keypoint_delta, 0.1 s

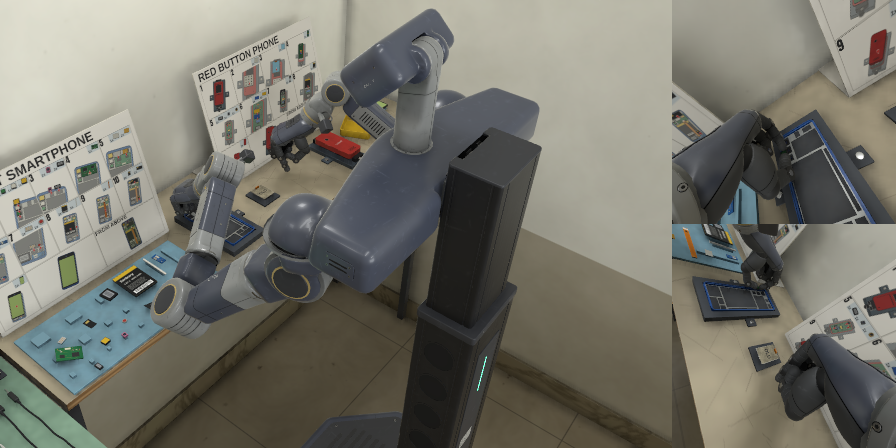R -82 1002 1405, 0 100 0, -100 0 -3, 0, tips 21 45 81, 17 48 124, 6 44 74, -10 40 66, -22 39 60. L -280 1048 1263, 0 100 8, 81 5 -59, 0, tips 18 -35 106, 19 -56 108, 6 -45 64, -10 -41 58, -21 -41 52. Base. Camera 1078, 2 64 77, 100 -4 0

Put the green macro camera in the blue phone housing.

R500500500t500500500i500500501m500500500r500500500l500500500 L500506499500500501500500501t500496498i500503498m500500500r500500500l501501501 B500500500
